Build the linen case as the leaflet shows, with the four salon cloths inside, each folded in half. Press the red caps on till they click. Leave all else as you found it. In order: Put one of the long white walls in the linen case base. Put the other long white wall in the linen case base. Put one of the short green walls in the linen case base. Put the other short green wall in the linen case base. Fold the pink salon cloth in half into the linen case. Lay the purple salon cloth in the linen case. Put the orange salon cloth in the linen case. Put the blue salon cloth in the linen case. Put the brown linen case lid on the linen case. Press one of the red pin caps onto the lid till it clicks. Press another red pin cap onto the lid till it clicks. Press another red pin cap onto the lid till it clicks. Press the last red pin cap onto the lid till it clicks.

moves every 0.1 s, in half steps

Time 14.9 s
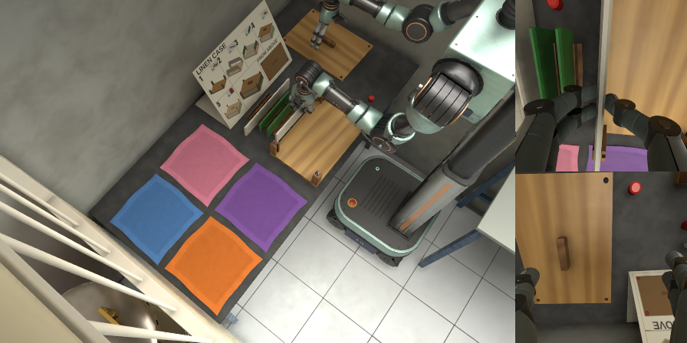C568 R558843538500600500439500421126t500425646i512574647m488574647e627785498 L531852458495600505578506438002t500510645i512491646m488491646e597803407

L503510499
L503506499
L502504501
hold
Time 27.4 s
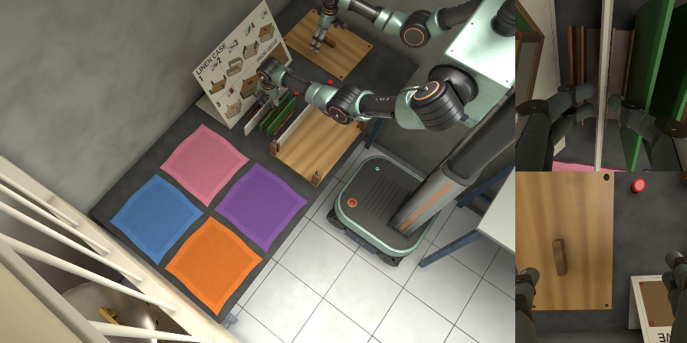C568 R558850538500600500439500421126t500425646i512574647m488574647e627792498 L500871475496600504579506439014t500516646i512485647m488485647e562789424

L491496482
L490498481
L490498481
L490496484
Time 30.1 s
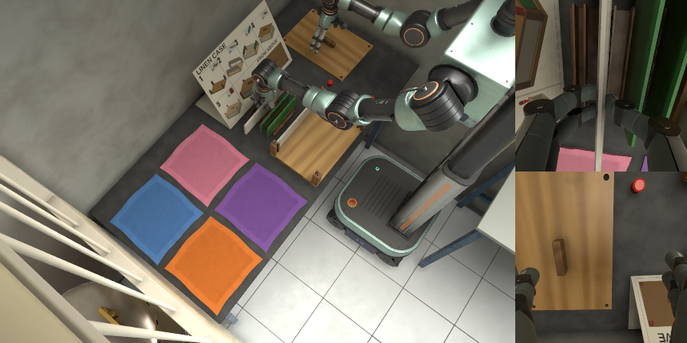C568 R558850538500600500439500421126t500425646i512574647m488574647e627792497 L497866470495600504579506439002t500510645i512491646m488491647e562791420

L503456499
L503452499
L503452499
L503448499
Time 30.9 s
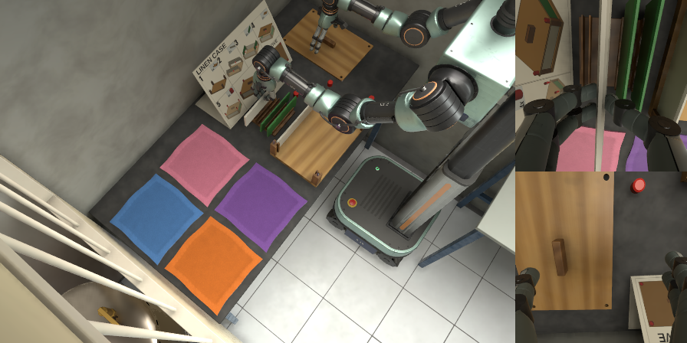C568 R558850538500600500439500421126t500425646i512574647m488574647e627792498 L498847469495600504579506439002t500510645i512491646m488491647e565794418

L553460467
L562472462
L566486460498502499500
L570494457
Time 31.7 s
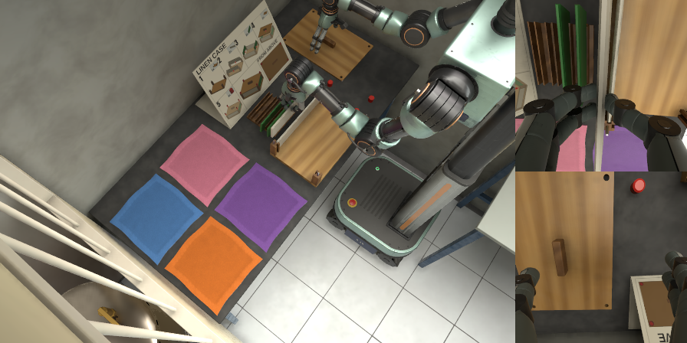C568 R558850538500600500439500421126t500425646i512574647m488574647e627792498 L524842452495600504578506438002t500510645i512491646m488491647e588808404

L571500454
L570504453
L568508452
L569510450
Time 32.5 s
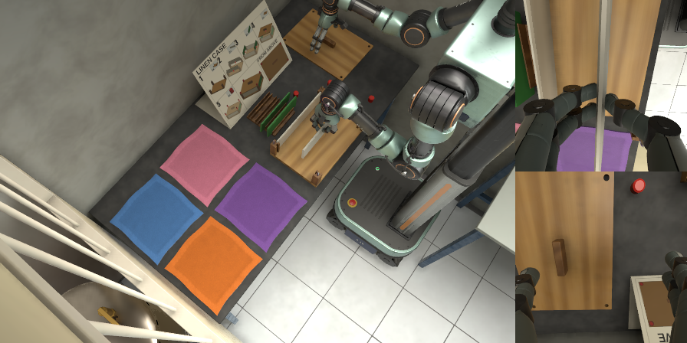C568 R558850538500600500439500421126t500425646i512574647m488574647e627792498 L551845433495600504578506438002t500510645i512491646m488491647e616811386

L553508460
L543504468
L540502471
L537502472
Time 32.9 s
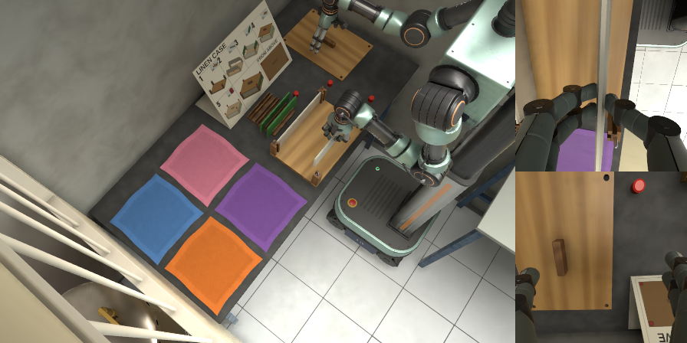C568 R558850538500600500439500421126t500425646i512574647m488574647e627792498 L561847425495600504578506438002t500510645i512491646m488491647e628808380

L530502477
L524502483
L514500489
L506498497500502500500
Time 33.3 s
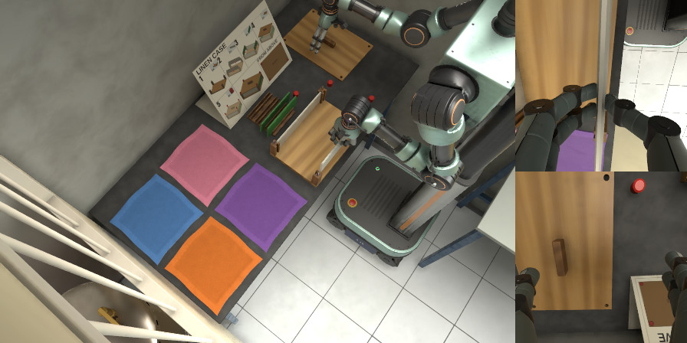C568 R558850538500600500439500421126t500425646i512574647m488574647e627792498 L566847422495600504578506438002t500510645i512491646m488491647e633805376

hold
hold
hold
hold
L503500499
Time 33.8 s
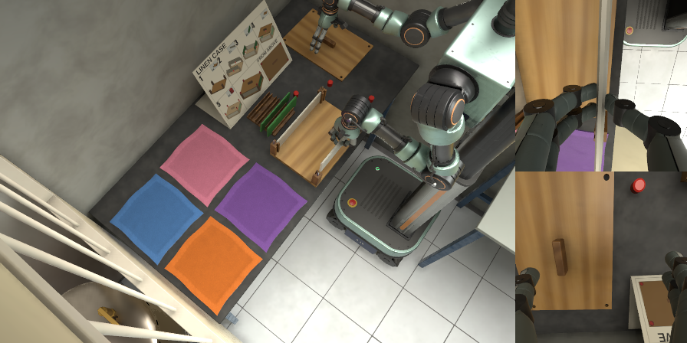C568 R558850538500600500439500421126t500425646i512574647m488574647e627792498 L566847422495600504578506437002t500510645i512491646m488491647e633805376

hold
hold
hold
L501500498
L501500498502500501500
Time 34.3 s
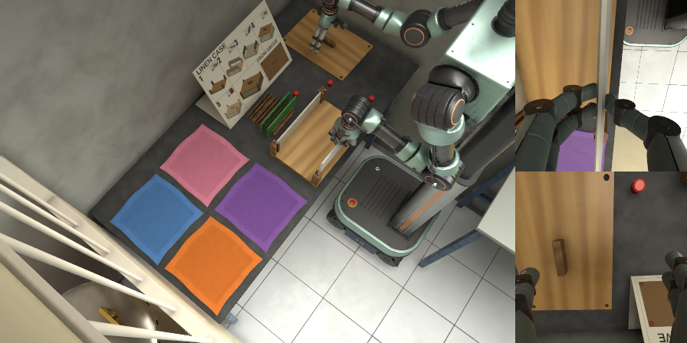C568 R558850538500600500439500421126t500425646i512574647m488574647e627792498 L566848422495600504578506437002t500510645i512491646m488491647e633805376

L503502499
L503502499504500500500
L503502499504502500500
L502502496504502500500
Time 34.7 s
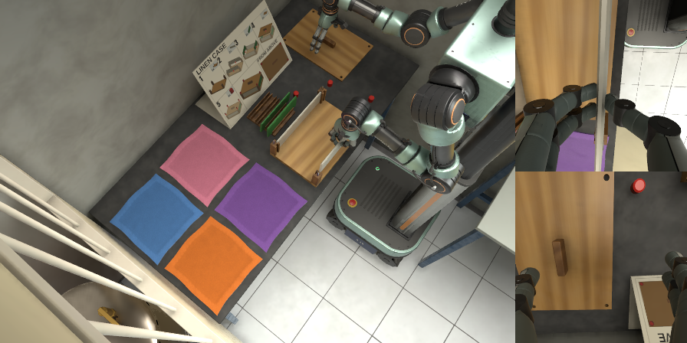C568 R558850538500600500439500421126t500425646i512574647m488574647e627792498 L566848422495600506577508437002t500510645i512491646m488491647e633805373

L501504498
L503504499
L503502499
L503500499
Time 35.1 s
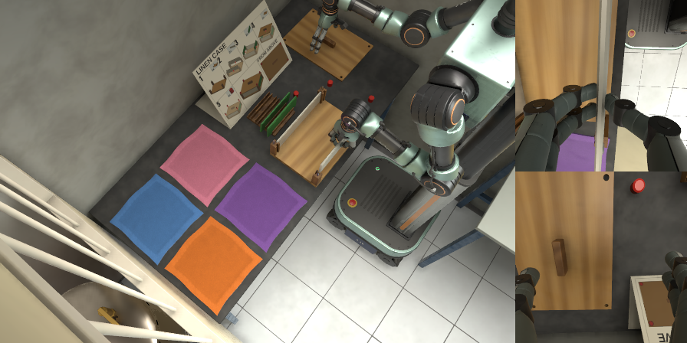C568 R558850538500600500439500421126t500425646i512574647m488574647e627792498 L566849422495600507577508437002t500510645i512491646m488491647e632805372

hold
hold
L503500499t500476487i500520490m500521489
hold
L503502499
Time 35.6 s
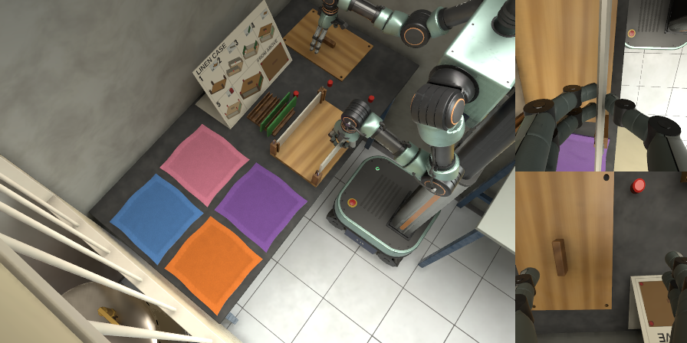C568 R558850538500600500439500421126t500425646i512574647m488574647e627792498 L566850422495600507577508437002t500510645i512491646m488491646e633805372

L500504500
L501508498
L503508499
L503508499
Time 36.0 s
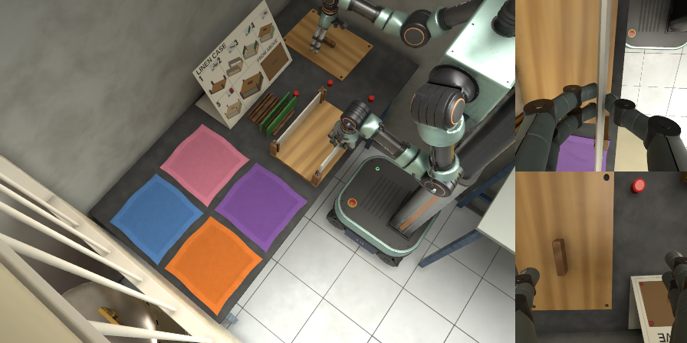C568 R558850538500600500439500421126t500425646i512574647m488574647e627792498 L566852421495600507577508437002t500510645i512491646m488491646e632805371

L503508499
L503508499
L503508499
L502506501
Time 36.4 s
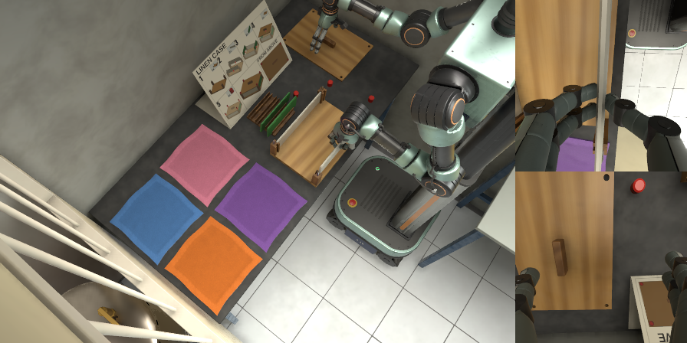C568 R558850538500600500439500421126t500425646i512574647m488574647e627792498 L566854422495600507577508437002t500510645i512491646m488491646e633805371

L501504498
hold
L503500499
hold
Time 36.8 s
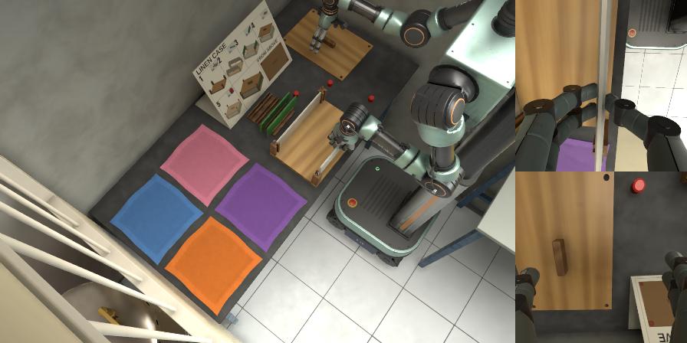C568 R558850538500600500439500421126t500425646i512574647m488574647e627792498 L566854421495600507577508437002t500510645i512491646m488491646e633805371

hold
L501502498
L501506498
L503512499
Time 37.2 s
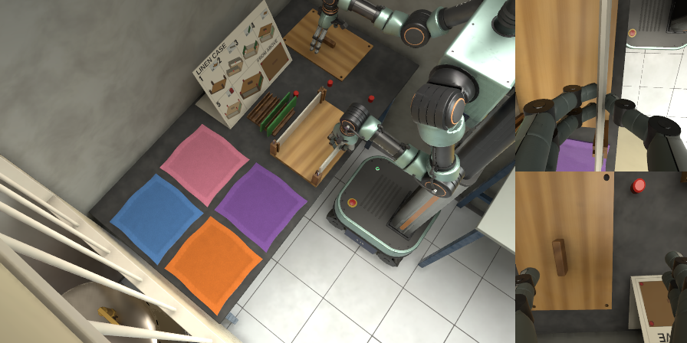C568 R558850538500600500439500421126t500425646i512574647m488574647e627792498 L566855421495600507577508437002t500510645i512491646m488491646e633805370

L503516499
L502520501
L502520501
L502518501
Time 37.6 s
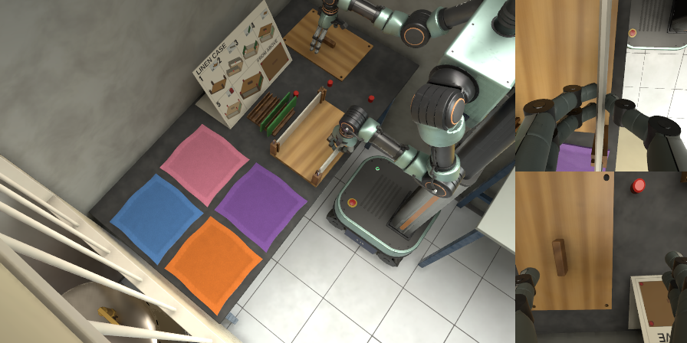C568 R558850538500600500439500421126t500425646i512574647m488574647e627792498 L566860422495600507577508437002t500510645i512491646m488491646e633804370

L503518499
L501520498
L501520498
L503520499
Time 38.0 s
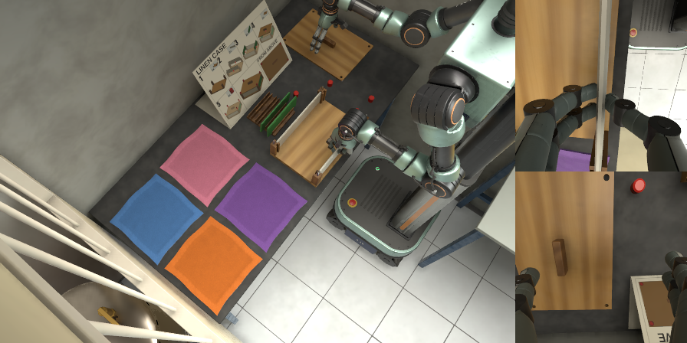C568 R558850538500600500439500421126t500425646i512574647m488574647e627792498 L566864422495600507577508437002t500510645i512491646m488491646e632804370

L503518499
L503516499
L502510501
L502508501
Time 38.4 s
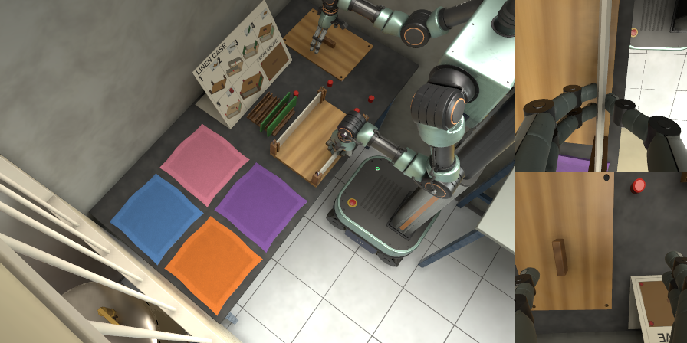C568 R558850538500600500439500421126t500425646i512574647m488574647e627792498 L566868422495600507577508437002t500510645i512491646m488491646e632804370

L503506499
L501506498
hold
hold
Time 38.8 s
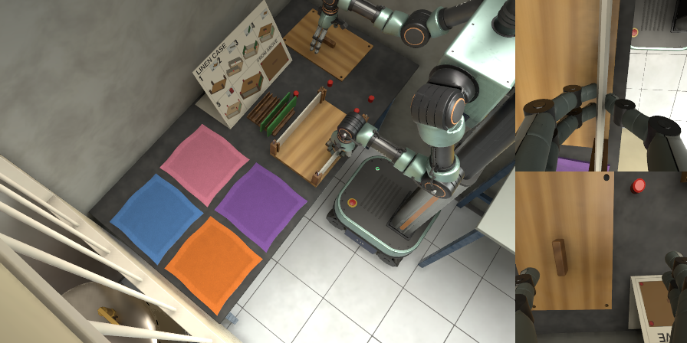C568 R558850538500600500439500421126t500425646i512574647m488574647e627792498 L566869422495600507577508437002t500510645i512491646m488491646e632805370

L503502499
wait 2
L503500499t500482491i500516493m500516493
Lt500494497i500505498m500506498
Lt500501500i500499500m500499500
Lt500502500i500498500m500498500
L503500499t500503500i500497500m500497500
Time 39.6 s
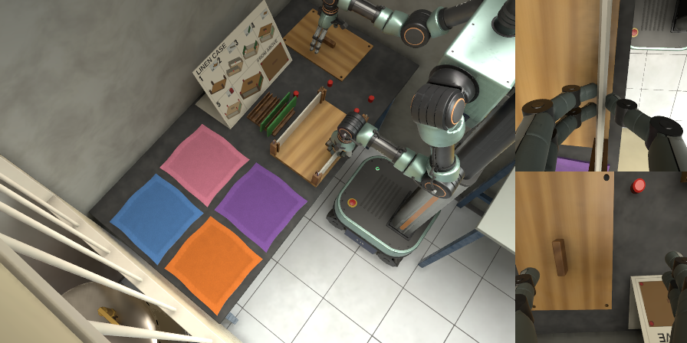C568 R558850538500600500439500421126t500425646i512574647m488574647e627792498 L566869422495600507577508437006t500512645i512489647m488489647e632805370

Lt500504500i500496500m500496500
hold
Lm500497500
L501496498
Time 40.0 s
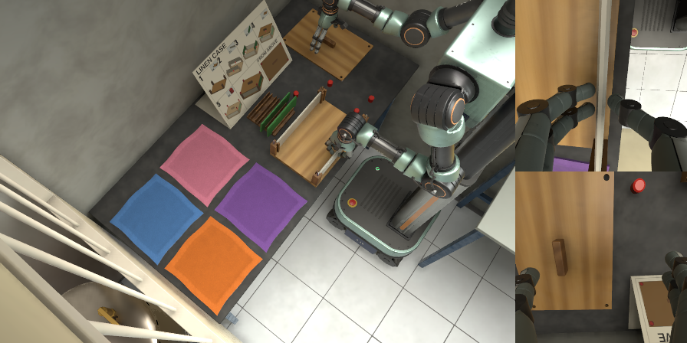C568 R558850538500600500439500421126t500425646i512574647m488574647e627792498 L566869422495600507577508437013t500516645i512486647m488486647e632805370

L501490498i500499500
L502484501m500499500
L502474501t500501500
L503466499
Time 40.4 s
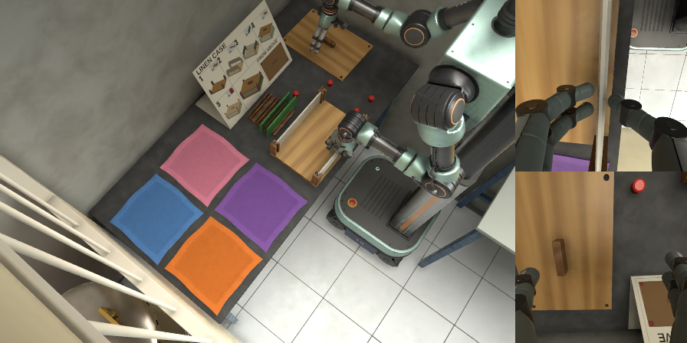C568 R558850538500600500439500421126t500425646i512574647m488574647e627792498 L566866422495600507577508437014t500516645i512485647m488485647e633804370

L501464498
L499466502
L484468514499498502500
L467472528497496501500
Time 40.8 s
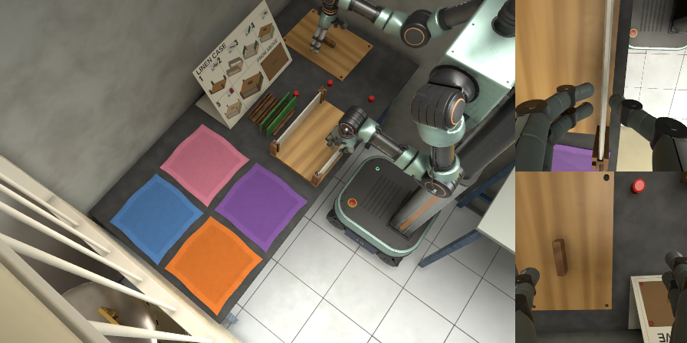C568 R558850538500600500439500421126t500425646i512574647m488574647e627792498 L565859422495600507577508437015t500517646i512485647m488485647e632805371

L454476537496496500500
L448478543495496497500
L445486546
L443494549
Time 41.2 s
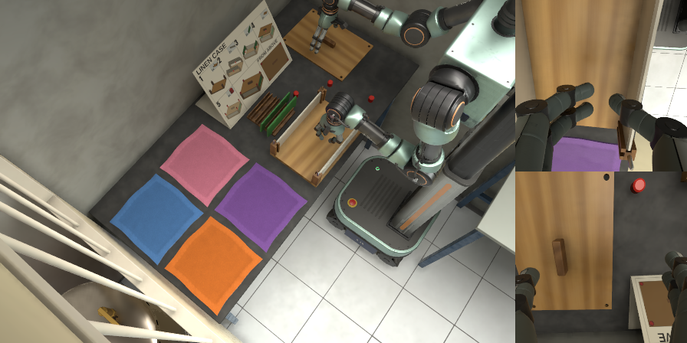C568 R558850538500600500439500421126t500425646i512574647m488574647e627792498 L555856430496600504579506439015t500517646i512485647m488484647e620810383

L443498549
L442500551
L441500553
L441500553
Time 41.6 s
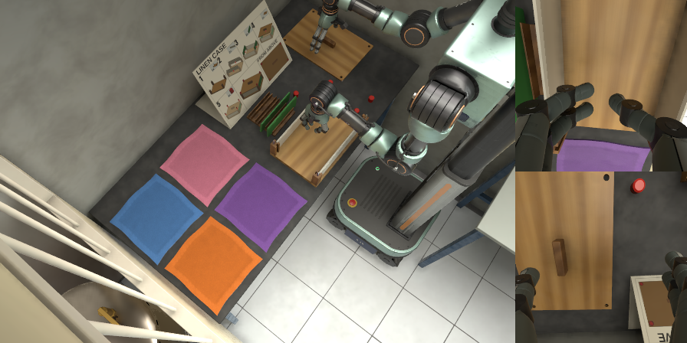C568 R558850538500600500439500421126t500425646i512574647m488574647e627792498 L541856442496600503579505439015t500517646i512485647m488484647e607811393

L439500552
L439500552
L441500553
L444500552
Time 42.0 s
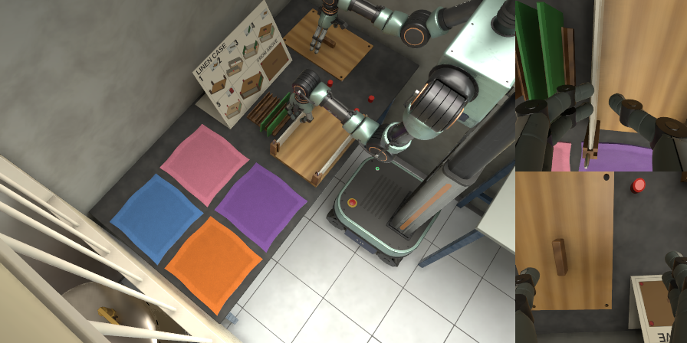C568 R558850538500600500439500421126t500425646i512574647m488574647e627792498 L528856453496600503579505439015t500517646i512485647m488484647e593809403

L453506543
L462514534
L468520526
L472520524
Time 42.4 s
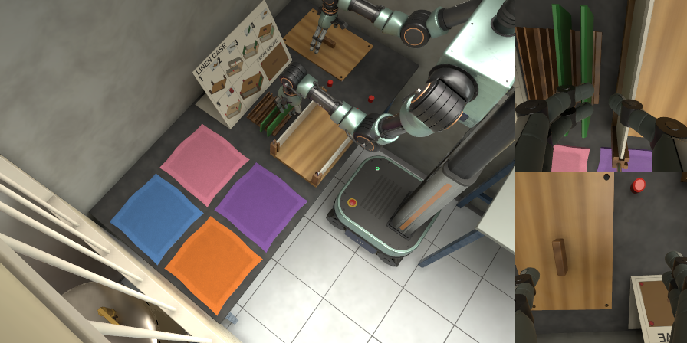C568 R558850538500600500439500421126t500425646i512574647m488574647e627792498 L519859461496600503579505439015t500517646i512485647m488484647e584806409

L478516520
L484510514
L492504507
hold
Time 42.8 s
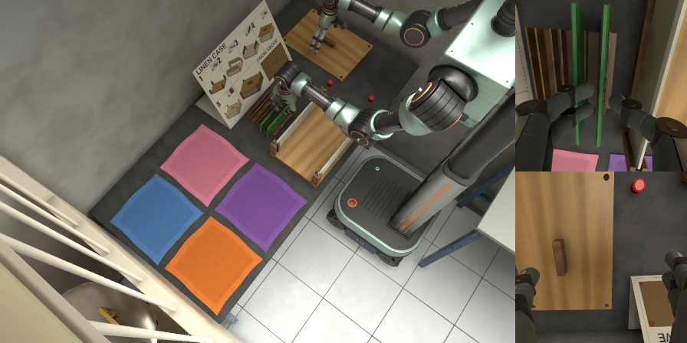C568 R558850538500600500439500421126t500425646i512574647m488574647e627792498 L515862464496600504579505439015t500517646i512485647m488484647e580804412

hold
L504498497
hold
L503502499
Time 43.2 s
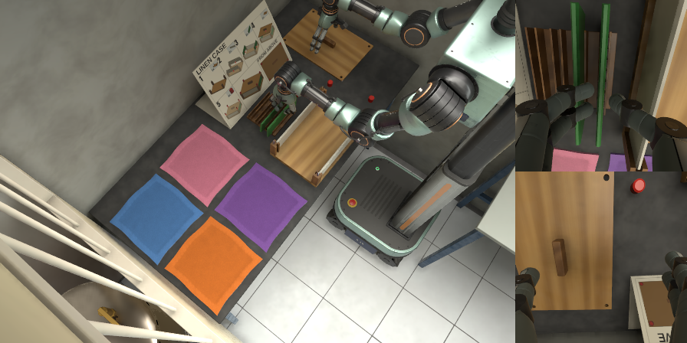C568 R558850538500600500439500421126t500425646i512574647m488574647e627792498 L515862464496600504579506439015t500517646i512485647m488484647e581804412

L502506501
L503510499
L503512499
L504514497
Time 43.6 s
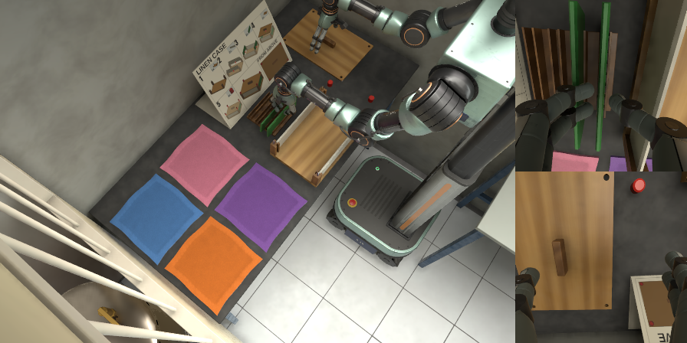C568 R558850538500600500439500421126t500425646i512574647m488574647e627792498 L516864464496600504579506439015t500517646i512485647m488484647e581804412

L501514498
L501514498
L503514499501500503500
L503514499
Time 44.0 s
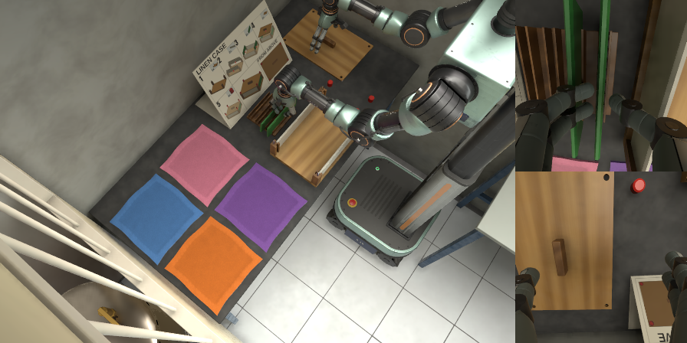C568 R558850538500600500439500421126t500425646i512574647m488574647e627792498 L515867464496600504579506439015t500517646i512485647m488484647e581804412

L503514499
L503510499
L503508499
hold
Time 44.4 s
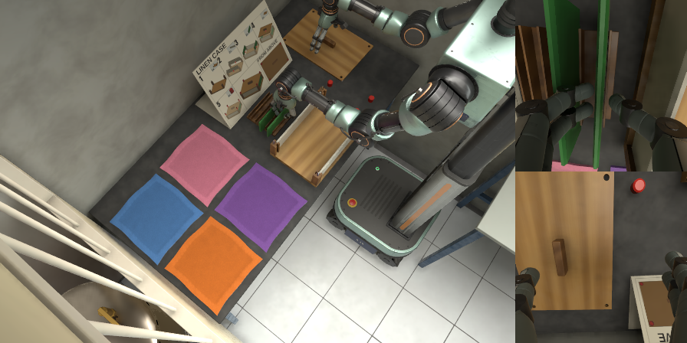C568 R558850538500600500439500421126t500425646i512574647m488574647e627792498 L516871464495600504579507439015t500517646i512485647m488484647e581804412

hold
hold
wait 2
Lt500495500i500505500m500505500
L500498500
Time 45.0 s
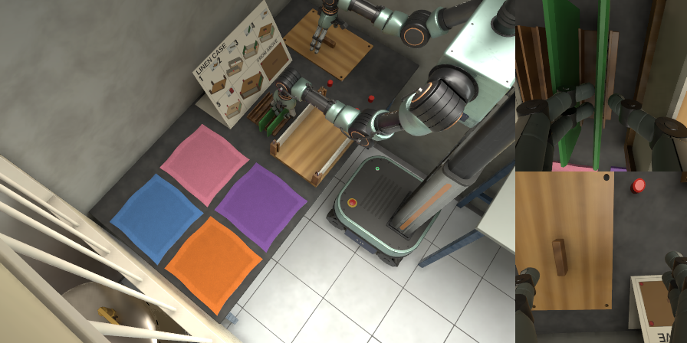C568 R558850538500600500439500421126t500425646i512574647m488574647e627792498 L516871464495600504579507439011t500515646i512486647m488486647e581804412

Lt500495500i500505500m500506500
Lt500495500i500505500m500506500
Lt500499500i500506500m500506500
Lt500495498i500504498m500504498
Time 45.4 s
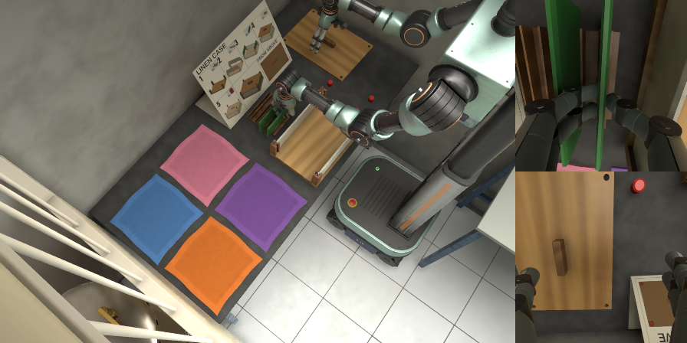C568 R558850538500600500439500421126t500425646i512574647m488574647e627792498 L515871464495600504579507439005t500513646i512491648m488491648e581804412

Lt500485492i500510494m500511494
Lt500475486i500516491m500517491
Lt500474485i500518491m500519490
hold
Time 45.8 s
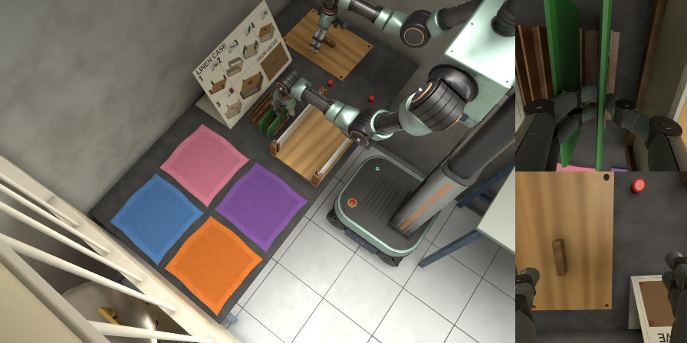C568 R558850538500600500439500421126t500425646i512574647m488574647e627792498 L515871464495600504579507439002t500510645i512491646m488491646e581804412

Li500519491
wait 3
L503492499
L503486499
L503480499
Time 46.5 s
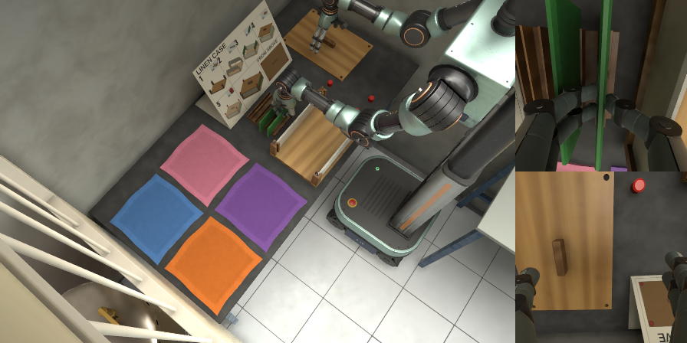C568 R558850538500600500439500421126t500425646i512574647m488574647e627792498 L515870464495600504579507439002t500510645i512491646m488491646e581804412

L501476498
L503470499
L503466499
L503460499
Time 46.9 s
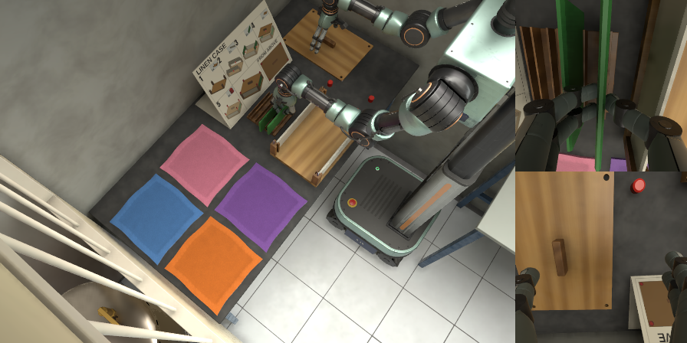C568 R558850538500600500439500421126t500425646i512574647m488574647e627792498 L515865464495600504579507439002t500510645i512491646m488491646e581804412

L501454498
L502450501
L502448501
L503452499
